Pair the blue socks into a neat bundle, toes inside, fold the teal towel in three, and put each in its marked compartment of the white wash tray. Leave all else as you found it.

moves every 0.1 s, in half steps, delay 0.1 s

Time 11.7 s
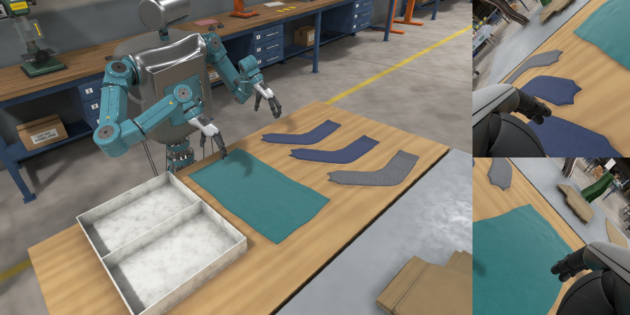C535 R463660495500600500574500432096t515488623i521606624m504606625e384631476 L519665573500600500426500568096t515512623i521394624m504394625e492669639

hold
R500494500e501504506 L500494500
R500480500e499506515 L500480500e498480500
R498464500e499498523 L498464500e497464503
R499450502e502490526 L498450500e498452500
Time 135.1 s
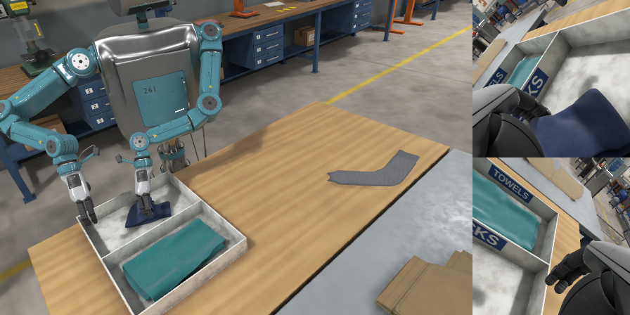C535 R372666427500600500541500409059t515510625i521584626m504584625e299608486 L405687455500600500480500598064t515494624i521416625m504413625e462629519

L500500500t500496500m500503500
Lt500486499i500510499m500504499
Lt501472496i499519497m500510498
Lt502470494i499521496m500512498
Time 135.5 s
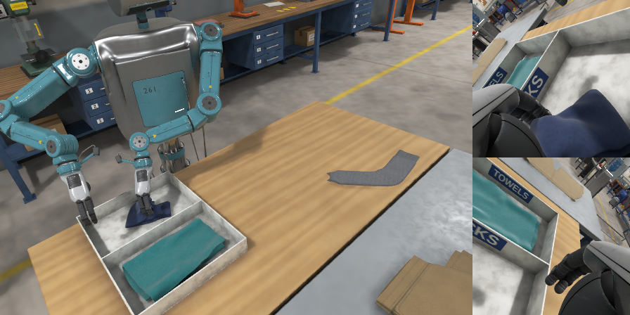C535 R372666427500600500541500409059t515510625i521584626m504584625e299608486 L405687455500600500480500598055t515488624i521419625m504419626e461629519

Lt502475493i500518496m500513498
Lt503476490i500519494m500515497
Lt502479491i500518494m500513497
Lt502479490i499519493m500510498
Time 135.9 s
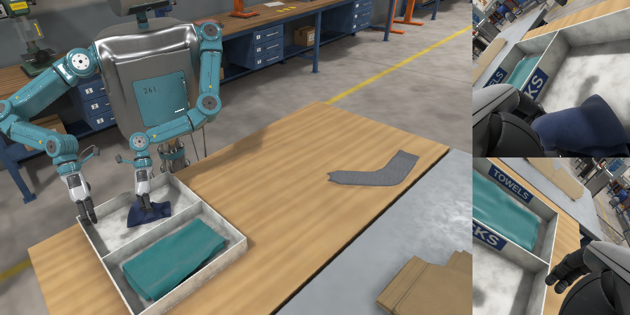C535 R372666427500600500541500409059t515510625i521584626m504584625e299608486 L405687455500600500480500598007t517459620i521439623m504436623e461629519

Lt502477489i499521492m500508498
Lt502475487i498523491m501509497
Lt502474487i497524490m501510497
Lt503472486m500510497
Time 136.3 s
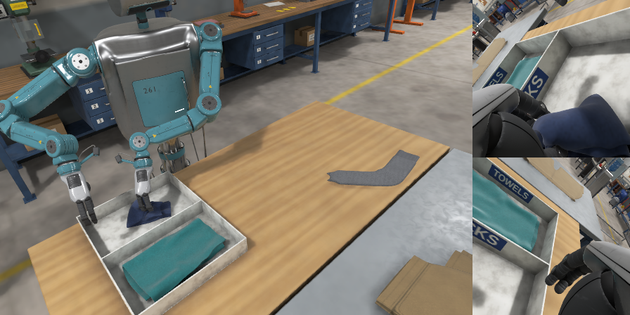C535 R372666427500600500541500409059t515510625i521584626m504584625e299608486 L405687455500600500480500598004t518460621i524441624m504441623e461629519

Lt504471485i492520491m500511496
Li494522490m500511496
Lt505470484i494523489m501512495
Lt506469484i495524489
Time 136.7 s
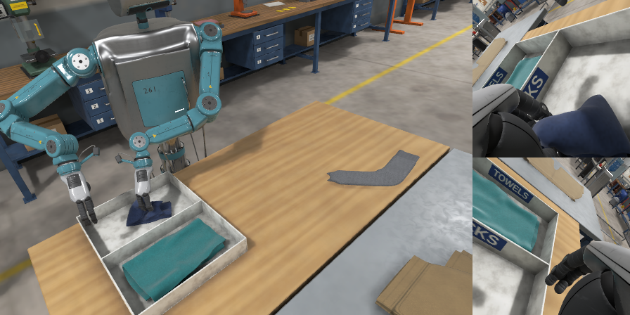C535 R372666427500600500541500409059t515510625i521584626m504584625e299608486 L405687455500600500480500598001t514460621i524444624m504443624e461629519

Li497525488m501512495
Lt506468483
Lt507467482i497526487m501513494
L500498500
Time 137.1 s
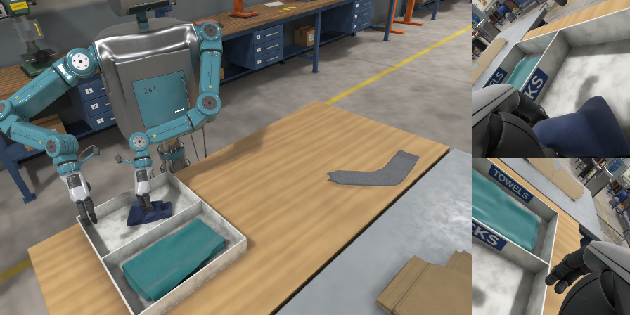C535 R372666427500600500541500409059t515510625i521584626m504584625e299608486 L405687455500600500480500598001t512460622i521444625m504444624e461629519

L496482499i498526487
L489458497t507466482
L485444497
L489442498i497526487m500513494
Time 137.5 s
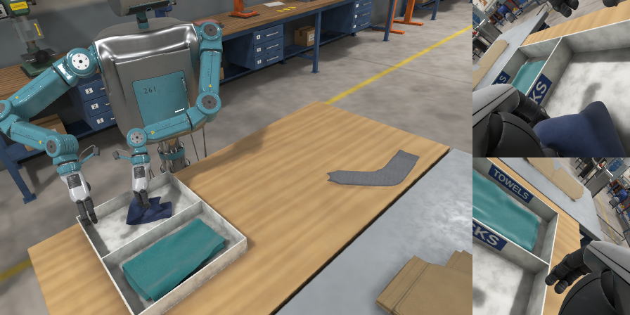C535 R372666427500600500541500409059t515510625i521584626m504584625e299608486 L404681454500600500480500598001t513461622i522444625m505444624e461628518

L491444498i497527486e505472480
L494448499t507465481e508464475
L498466499i497527486m502513493e508474482
Le502488493
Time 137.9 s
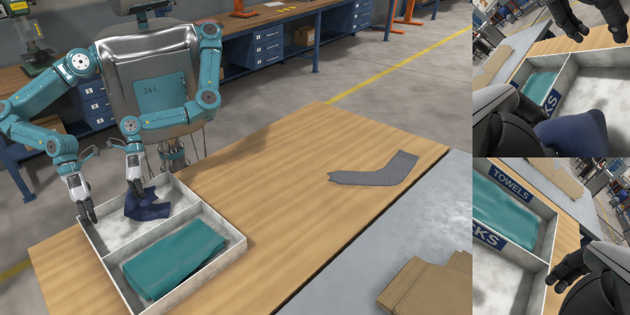C535 R372666427500600500541500409059t515510625i521584626m504584625e299608486 L402670454500600500480500598001t513461623i522444625m503445625e462622514

hold
L498500500
Lm500514493
L500500500
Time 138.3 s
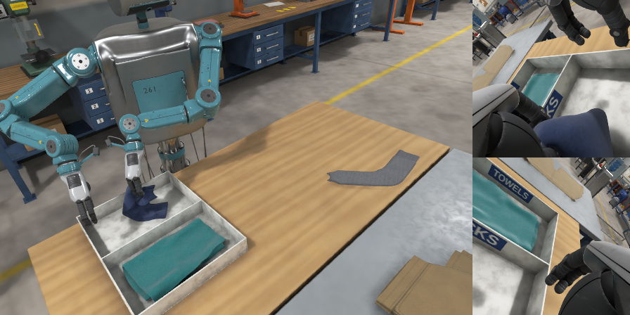C535 R372666427500600500541500409059t515510625i521584626m504584625e299608486 L402670454500600500480500598001t513461623i522444625m505445625e462621513

hold
hold
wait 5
L502524500
L504548501
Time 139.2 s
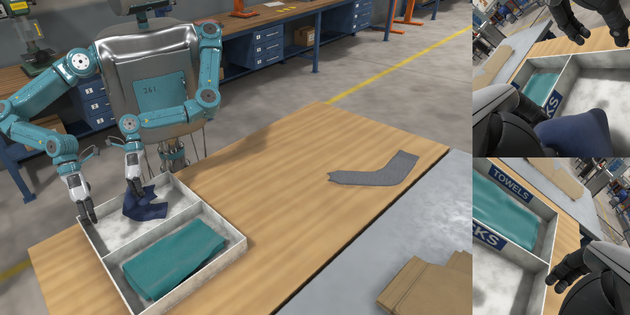C535 R372666427500600500541500409059t515510625i521584626m504584625e299608486 L402670454500600500480500598001t513461623i522445625m504445625e462621513

L505560503
L504560501
L502554501
L502544501
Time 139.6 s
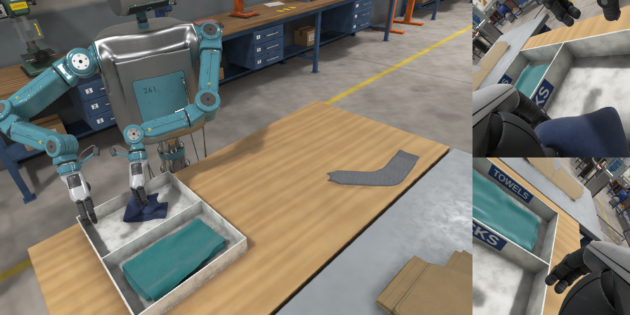C535 R372666427500600500541500409059t515510625i521584626m504584625e299608486 L403681454500600500480500598001t513461623i522445625m504445625e461625516

L502524501t506473488i498520491m501509496
L500506500t503490497i499508497m501502498
L500498500t503508501i500493500m500492500
L500496500t503504501i502498500m500497500
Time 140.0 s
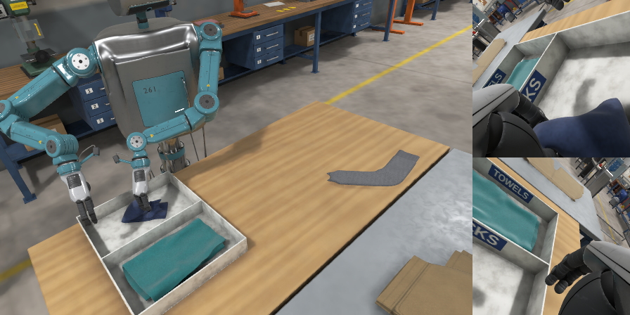C535 R372666427500600500541500409059t515510625i521584626m504584625e299608486 L403687455500600500480500598002t512462623i519444626m504445625e460627518

Lt503510501i501492499m500492500
L500498500t502514501i501488499m500489500
L500498500t501517500i500485500m500485500
Lt500512500i500488500m500488500
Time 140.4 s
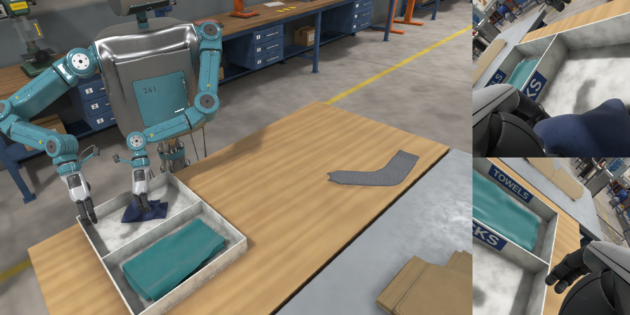C535 R372666427500600500541500409059t515510625i521584626m504584625e299608486 L403686455500600500480500598021t516472624i522435625m504435625e460627518

Lt499506500
Li500497500
hold
Lt500501500i500498500m500498500
Lt500507500i500493500m500493500
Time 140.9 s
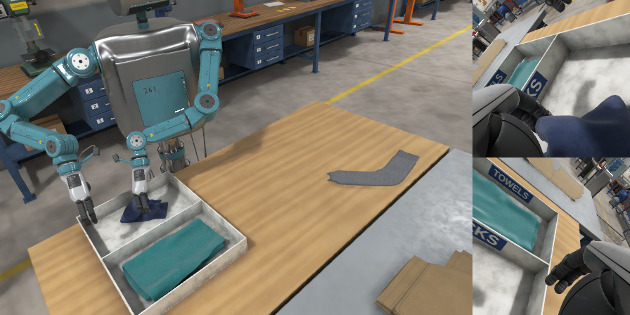C535 R372666427500600500541500409059t515510625i521584626m504584625e299608486 L403686455500600500480500598045t515483624i521423625m504424625e460627518

L500498500t500502500i500498500m500497500
Lt500506500i500494500m500494500
L500498500t500510500i500491500m500490500
Lt500511500i500490500m500490500
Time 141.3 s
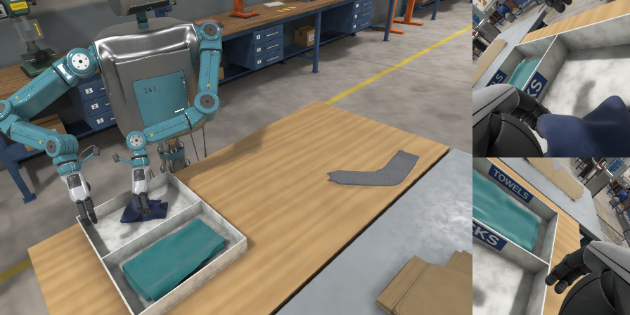C535 R372666427500600500541500409059t515510625i521584626m504584625e299608486 L403686455500600500480500598054t515487625i522419625m504418625e460627518

hold
hold
Lt500502500i500498500m500498500
L500498500t500507500i500492500m500492500
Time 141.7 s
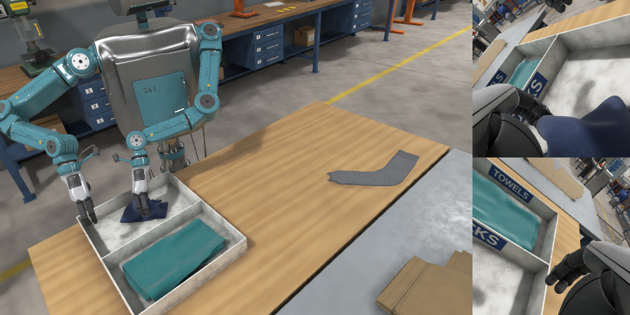C535 R372666427500600500541500409059t515510625i521584626m504584625e299608486 L403686455500600500480500598074t515498625i522409625m504409625e460627518

Lt500507500
hold
hold
hold
L502496500500502502500t500497500i499503500m500503500
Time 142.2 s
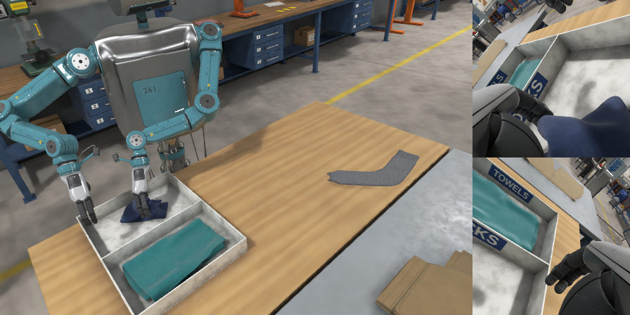C535 R372666427500600500541500409059t515510625i521584626m504584625e299608486 L403685455500600500480500598089t515505624i522401625m504401625e460627518

L506478499500510502500t500496501i499503501m500502501e524490490
L510460500500520500500t500488501i499508501m500505500e539482484
L510460500500526500500t500497500i500503500
L510468500500530500500t500493501i500505501
